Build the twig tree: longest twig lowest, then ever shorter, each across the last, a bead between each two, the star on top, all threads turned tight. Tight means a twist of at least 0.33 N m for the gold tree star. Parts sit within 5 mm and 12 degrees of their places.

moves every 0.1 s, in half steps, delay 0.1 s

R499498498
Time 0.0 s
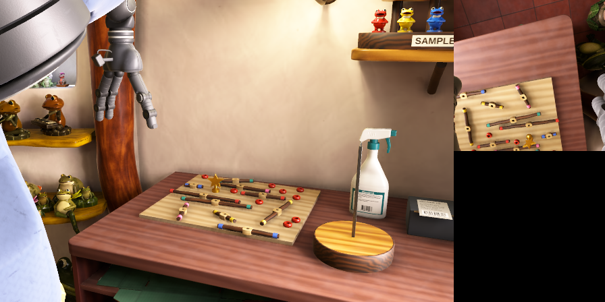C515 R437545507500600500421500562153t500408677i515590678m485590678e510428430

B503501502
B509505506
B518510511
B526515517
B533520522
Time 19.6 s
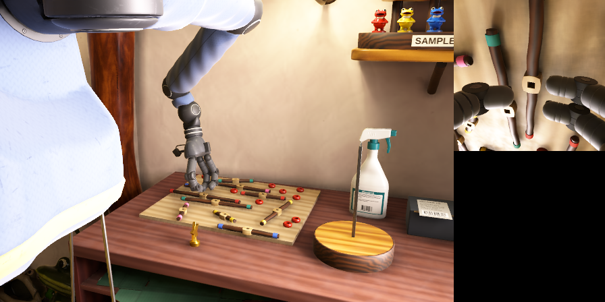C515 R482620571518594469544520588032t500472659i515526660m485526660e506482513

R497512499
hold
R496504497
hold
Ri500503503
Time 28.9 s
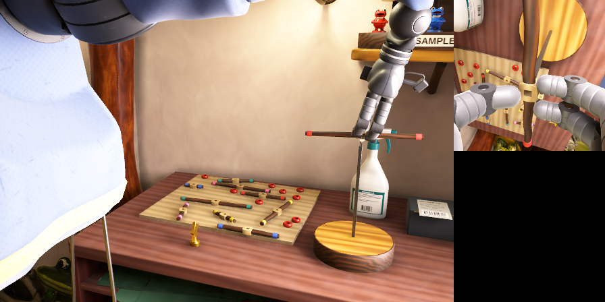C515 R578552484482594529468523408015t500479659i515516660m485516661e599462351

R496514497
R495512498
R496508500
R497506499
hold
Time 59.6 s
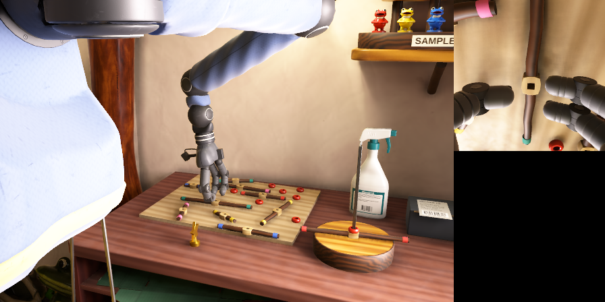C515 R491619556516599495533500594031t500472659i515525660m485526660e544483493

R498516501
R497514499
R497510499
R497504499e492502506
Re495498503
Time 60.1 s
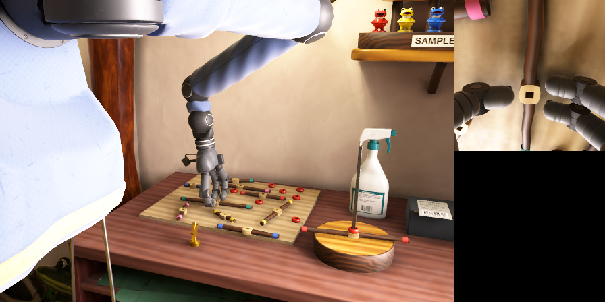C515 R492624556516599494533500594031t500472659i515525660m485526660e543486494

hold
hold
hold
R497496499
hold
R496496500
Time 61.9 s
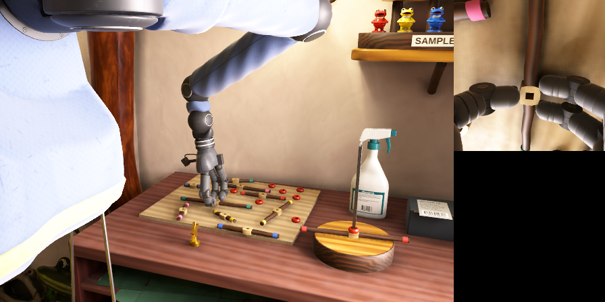C515 R491623556516599495533500594017t500479659i515519660m485518660e543485494

Rt500500499i500499499m500499499
Rt500502498i500499498m500498498
R499494498
R498486496500498500500t500503499i500499499
R502472495500492500500
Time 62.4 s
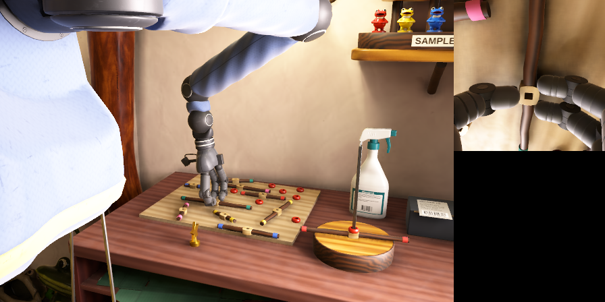C515 R491623556516599495533500594016t500479658i515517660m485517660e543485494

R507460492500488500500i500498500
R515450486500484500500m500498499
R526444476500478500500
R536436470500472500500i500498499m500497499e543444465
R546430463498468501500e550438454
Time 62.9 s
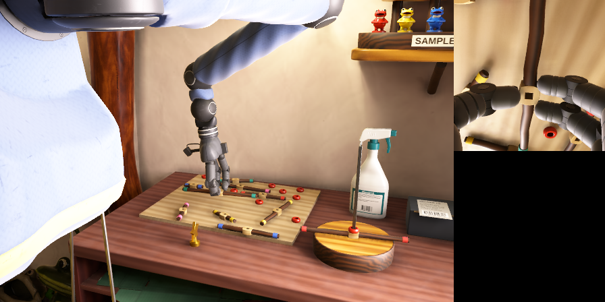C515 R495612553517599497520499598016t500479658i515517660m485517660e549476490

R550428456498466501500t500503499i500497499e558442443
R554430452498466501500e561442435
R558432450498464501500
R559434449497464499500
R562436446497464499500
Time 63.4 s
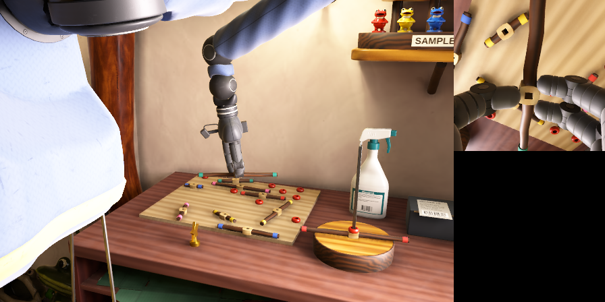C515 R510594541516599503487499599015t500479658i515517660m485517660e565459473

R561438444497466499500e558454412
R562440441497466499500e553456410
R562440441497464499500e552462404
R562442441497464499500e552472397
R563444438500466500500e549476389
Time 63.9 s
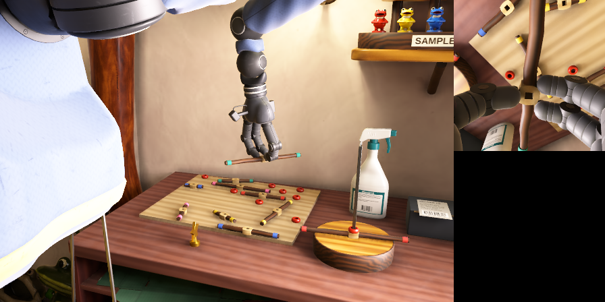C515 R528577526515599508454500589015t500479658i515517660m485517660e581446448

R563444438500466500500
R564444440499464498500
R562446441499464498500
R560448442500464500500e529496382
R563450443500466500500e525500379
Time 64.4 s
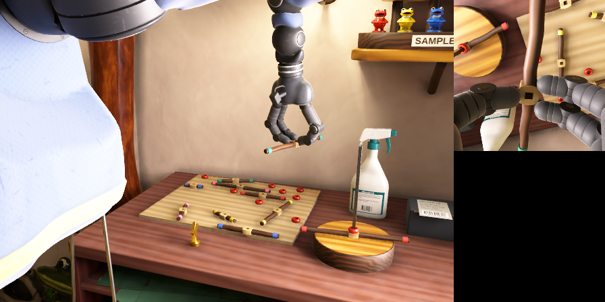C515 R546562509512599513427500568015t500479658i515517660m485517660e593441415

R563450443500466500500e521512383
R563456443497466499500e517516390
R562466446497468499500e513522399
R554476452500474500500e509528412
R546486458499480498500e506526429
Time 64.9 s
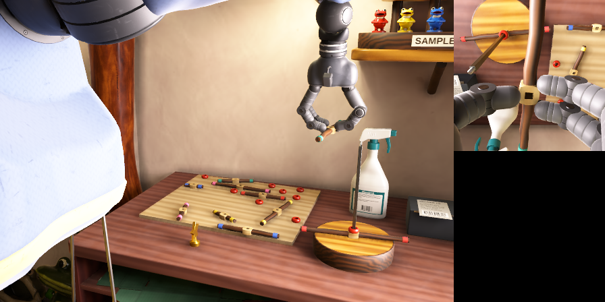C515 R564551493506599516408499540015t500479658i515517660m485517660e599443383

R534492469499486498500e504522451
R521496480499492498500e503518467
R510498488499496498500e502510481
R502498495
hold
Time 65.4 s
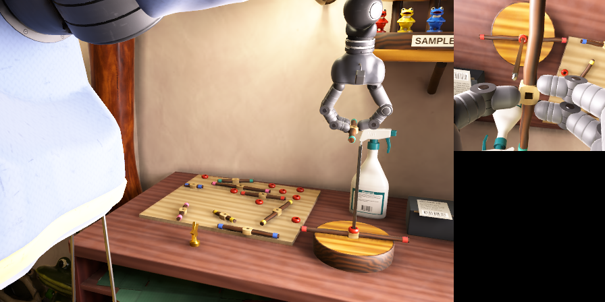C515 R573549486505598517404500529015t500479658i515517660m485517660e599448370

hold
R507500496501498502500
R517504494503496501500
R519512493503498501500
R515520494503498501500
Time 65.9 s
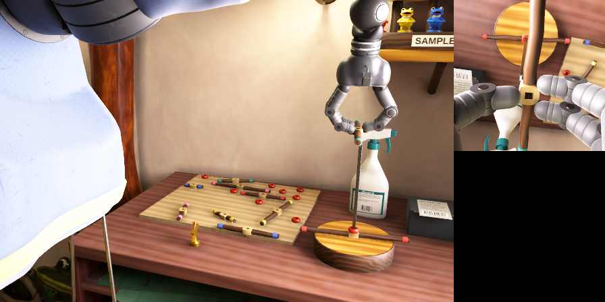C515 R576550485504598518404499527015t500479658i515517660m485517660e600450367

R506522499503498501500
R498518501i500497498m500497499
R496514500
R496512497
R496508497
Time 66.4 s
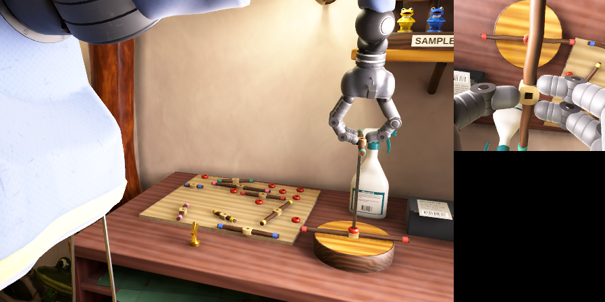C515 R578556485503598519404498526015t500479658i515517660m485516660e600453366

R497506499
hold
hold
hold
R495506498
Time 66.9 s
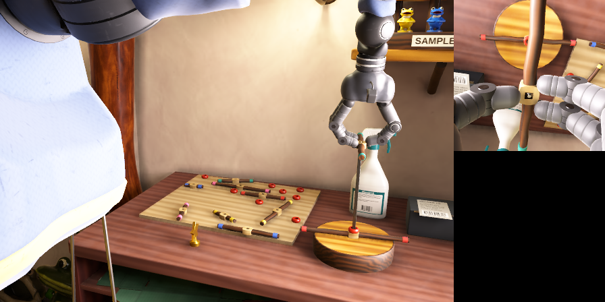C515 R578558485503598519404498526015t500479658i515517660m485516660e600454366

R495516498
R497530499
R497544499
R496556497504500498500e506542490
R496560497510500497500e505552475
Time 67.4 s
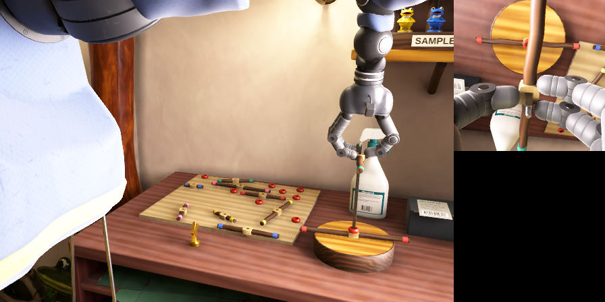C515 R578567485503598519404498526015t500479659i515517660m485516660e601457367

R495556496518500495500e502556447
R495546496526500493500e497566425
R496552493529500492500e493562420
R496562493528500493500
R495572496518500495500
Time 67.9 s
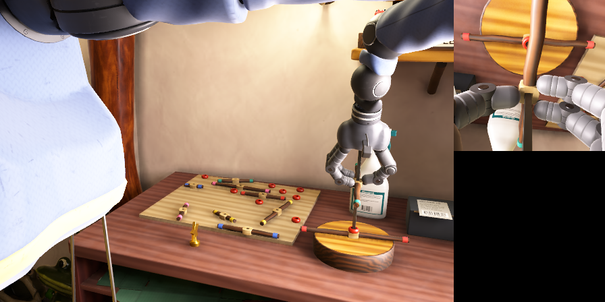C515 R578583485508593537403498526015t500479659i515517660m485516661e601471355

R496576497
R497570499
R497562499503500501500i500497499m500498499
R496550497t500503499
R496538497
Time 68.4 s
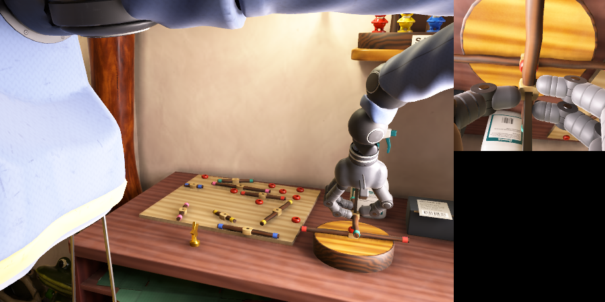C515 R578603484509591542403498526013t500480659i515516660m485513659e601478354

R497524499e500518500
R497516499t500503499
R496508497
Ri500496498
hold
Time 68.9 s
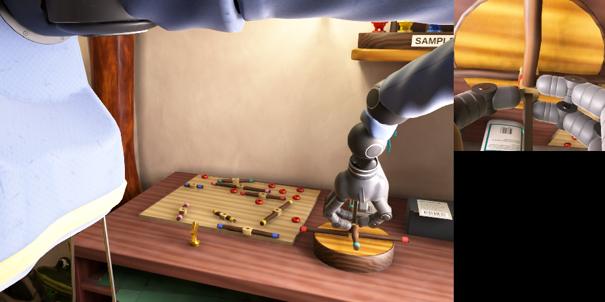C515 R578608484509590542403498526012t500480658i515516660m485513659e601481355

hold
R497498499t500502499i500498499
R497496499t500501500i500499500
Rt500498500i500501500m500501500
Rt500497500i500503500m500503500
Rt500495500i500505500m500505500
Rt500493500i500508500m500510500
R495492494t500495500i500507500m500510501
R489488488500502500500
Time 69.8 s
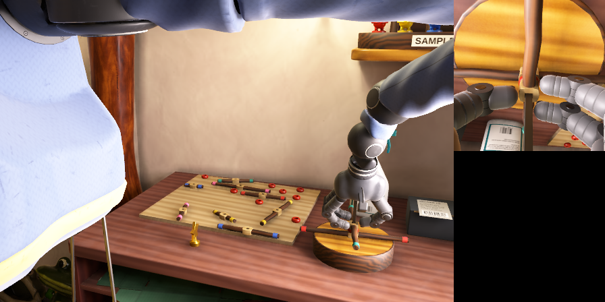C515 R578608484509590542403498526022t500475659i515521660m485518659e601481355

R480480479499504498500m500504501
R469474475499504498500
R451474487497508499500
R433480505496512497500m500501500
R423490535494510496500
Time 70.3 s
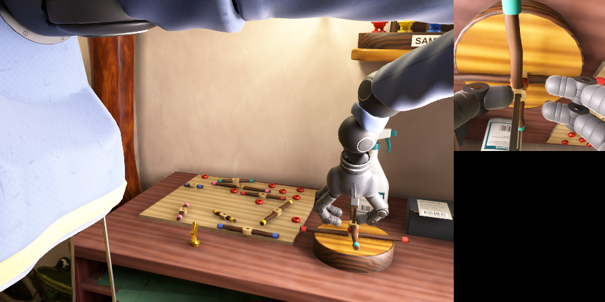C515 R571604480511590541405498530031t500472658i515526660m485525660e601481353

R422500558493508499500
R426508574491506500500e507508649
R431510580493504499500e498510649
R437508582494502501500e492502641
R442506584495498503500e485496627
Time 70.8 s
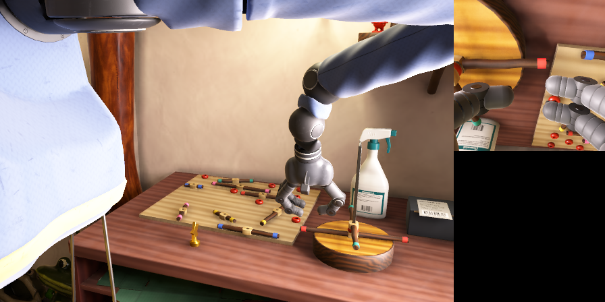C515 R552605496515593535407502537031t500472658i515526660m485526660e603481389

R447504588495496503500
R447504590493494504500
R448504592493494504500
R451504593495494503500e466506601
R454504594496492505500e464500593
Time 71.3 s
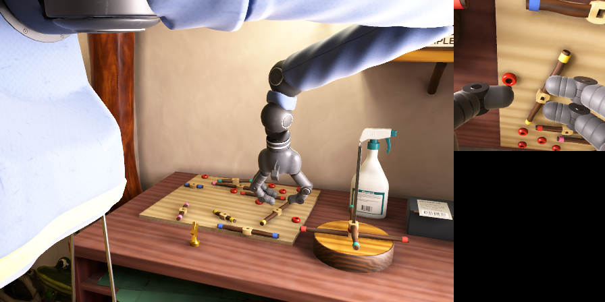C515 R537607521511595529406501533031t500472658i515526660m485526660e596481424

R454502594496490505500
R453502592495490503500
R452502594495492503500
R452504594495490503500e448506587
R453504592494490501500
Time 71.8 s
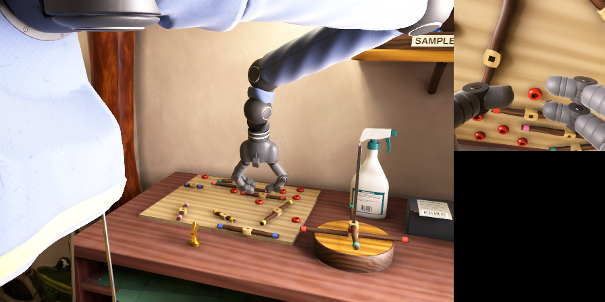C515 R524609547505597524403499526031t500472658i515526660m485526660e583482451

R452504590496490500500
R452506590496490500500
R455512584496490500500e429514581
R458514576496492500500
R466518560497494499500
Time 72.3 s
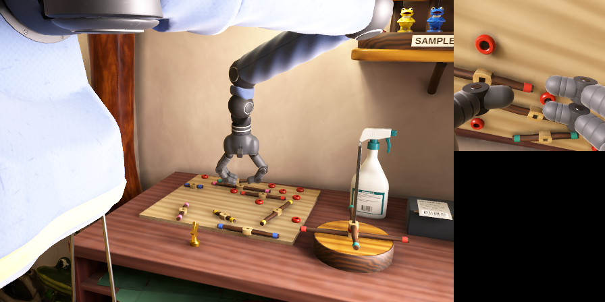C515 R511612572502598518401499516031t500472658i515526660m485526660e565484475

R475522544
R486520525499500498500
R494516510
R496508502
R499500498
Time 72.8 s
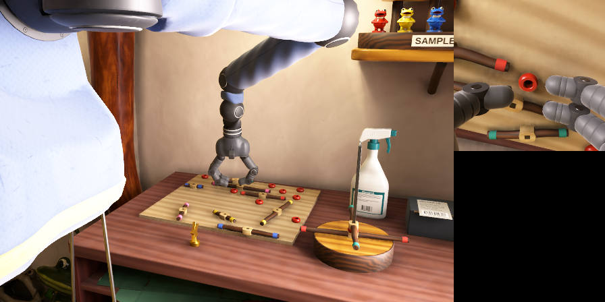C515 R506618583502599515401500513031t500472658i515526660m485526660e555488485

hold
hold
R498498501499500503500
R499502503496500505500
R501512502494500505500
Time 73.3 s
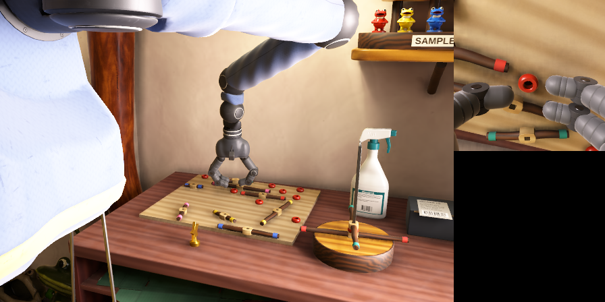C515 R506618583501599515401499513031t500472658i515526660m485526660e555489485

R501520502494498505500
R500518500
R497512499
R497506499
hold
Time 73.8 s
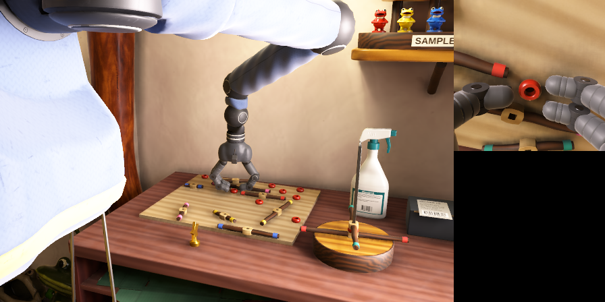C515 R507623584498599511401496513031t500472658i515526660m485526660e553492486

hold
hold
Rt500505500i500495500m500495500
hold
Rt500505500i500495500
Rt500503500i500495500m500495500
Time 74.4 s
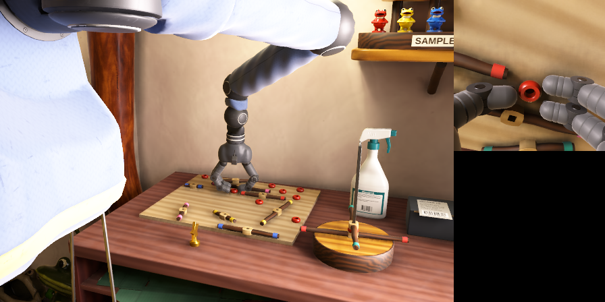C515 R507623584498599511401496513023t500476658i515522660m485522660e553492486

Rt500502500i500495500m500495500
Rt500503500i500495500m500495500
Rt500503500i500495500m500495500
Rt500504500i500495500m500495500
Rt500499500i500500499m500495500
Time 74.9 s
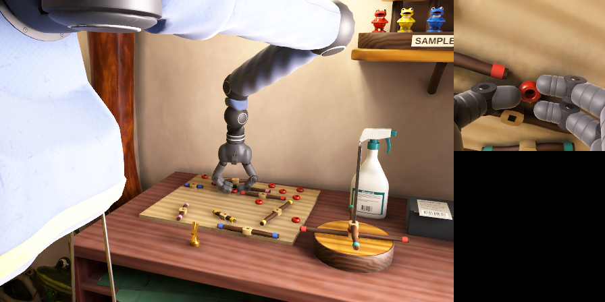C515 R507623584498599511401496513014t500480659i515516660m485516660e553492486

Rt500501499i500499499m500499499
hold
hold
R499492498
R500484496
R502472490i500498500
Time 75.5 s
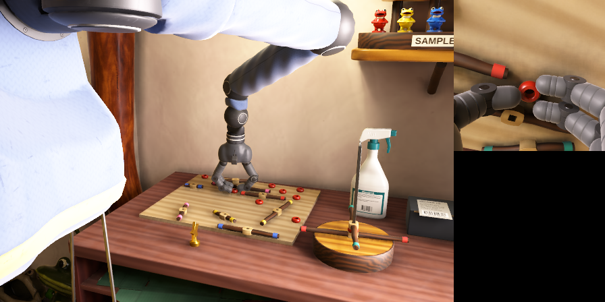C515 R507623584498599511401496513013t500480658i515516660m485515660e553492485

R507462483502500499500m500499500e517476489
R515450472
R522442459502498499500t500502499i500498499
R528436445503498496500
R534434435502498495500m500498499
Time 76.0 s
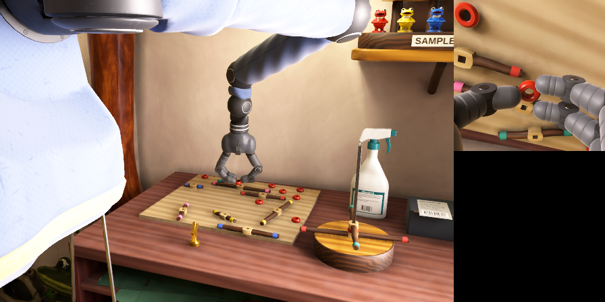C515 R510612577499599513401497512013t500480659i515515660m485515660e561484479

R539432428501498497500
R542434424501500497500e552452435
R542440420500500496500
R544442419500502496500
R546444418498504496500
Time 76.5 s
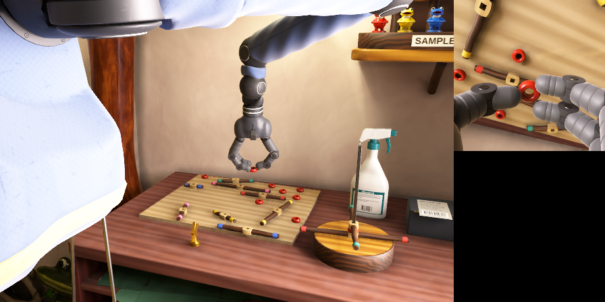C515 R522595558503599516401501511013t500480659i515515660m485515660e577471461

R547446417498504496500
R547448417499506498500e543470417
R549448416497506499500
R550450418497506499500
R551450420497508499500
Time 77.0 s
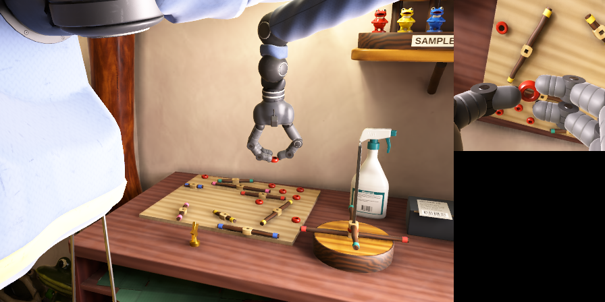C515 R536580535506598516401503516013t500480659i515515660m485515660e590462437

R552448422496508500500
R555446422496508500500e527480408
R557444428496508502500e524480402
R559440431496508505500e522486399
R563438434496508506500e515490402
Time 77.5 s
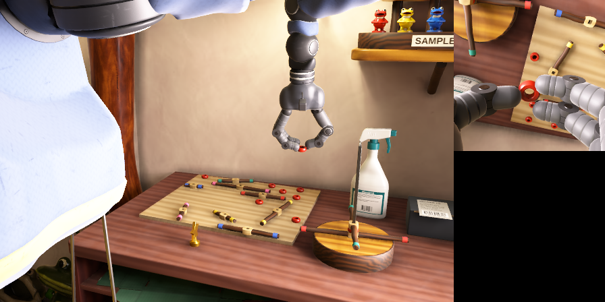C515 R551566513506599515403503523013t500480659i515515660m485515660e598457410

R567438438496508506500
R566444441496506506500
R565450442496504505500
R555462445496502505500e502496429
R542478451e497480441
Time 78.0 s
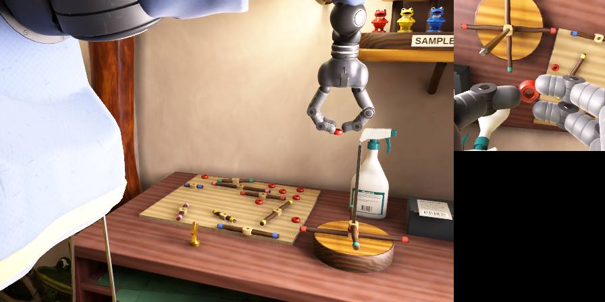C515 R569551496501599513404497528013t500480659i515515660m485515660e601456384

R532486461e495478455
R519492472e496488471
R508496485e498496483
R502498495
hold
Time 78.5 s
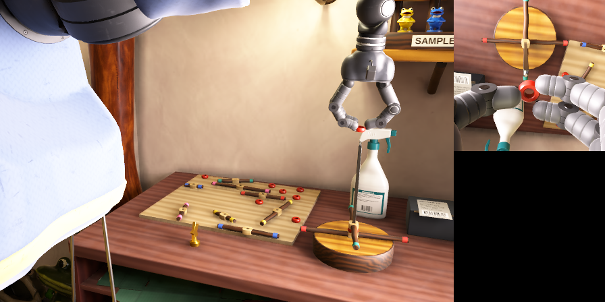C515 R578548486499599512404496528013t500480659i515515660m485515660e600452372

R497496499
hold
R496496497499500498500
R496498497496500497500
R496502497492500497500
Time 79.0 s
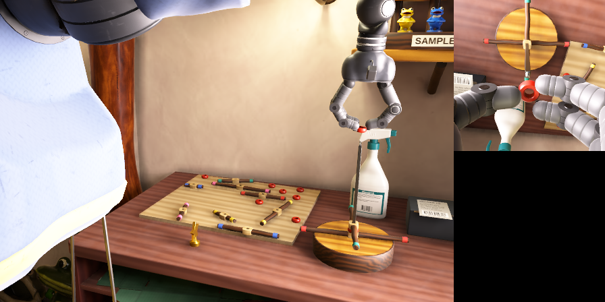C515 R578549486500599511404497528013t500480659i515515660m485515660e600452372

R497506495489500497500e497480529
R496510493491500496500
R495514494494500496500e497486520
R497520495495500498500e498490517
R498520496
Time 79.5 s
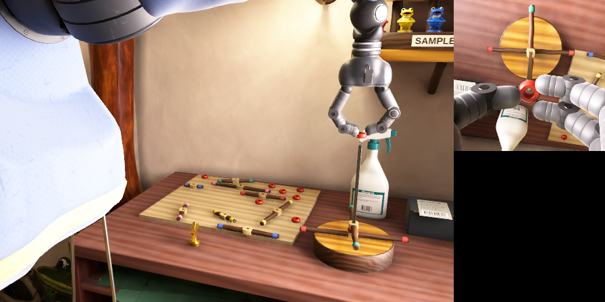C515 R578552485503600503404502528013t500480659i515515660m485515660e600447379

R497520499
R497516499
R497510499
hold
hold
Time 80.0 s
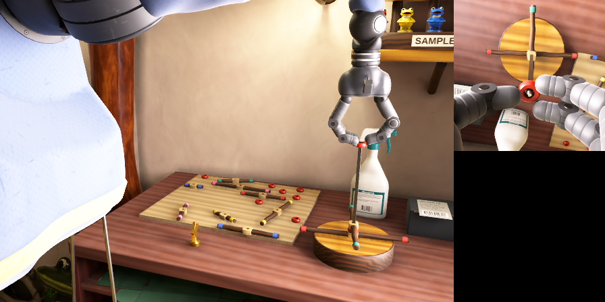C515 R578557485503600502404502528013t500480659i515515660m485515660e600448381

hold
hold
R497506499
R497518499
R496534497504500498500
R496544497508500498500
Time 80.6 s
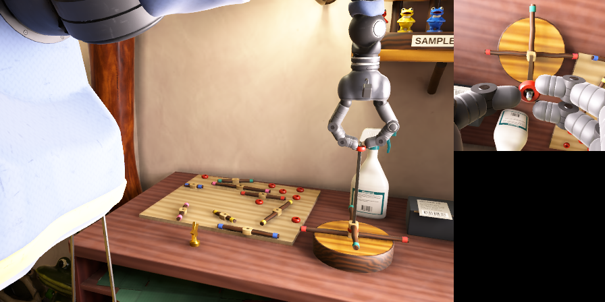C515 R578560485503600503404502528013t500480659i515515660m485515660e600449381

R495548496516500496500e507534461
R495546494525500492500e506546438
R494542492529500492500e505564423
R495540494531498491500e503576411
R495546494531498491500
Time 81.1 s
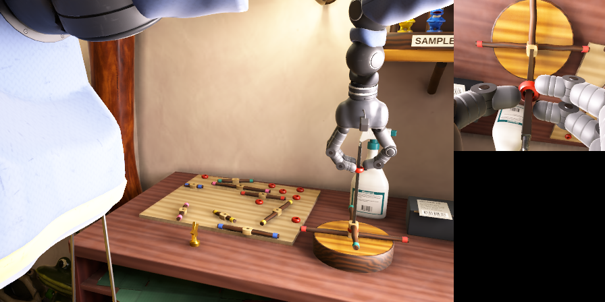C515 R578574485509597521404502529013t500480659i515515660m485515660e602459370

R495554494529500492500
R495566494524500494500
R494576496516500496500
R495574498
R495566498
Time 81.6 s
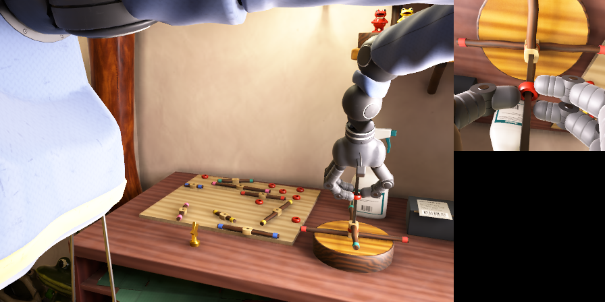C515 R578592484514591540404502529013t500479659i515514660m485515660e601474355

R496554497
R496542497
R495528496
R495518496
hold
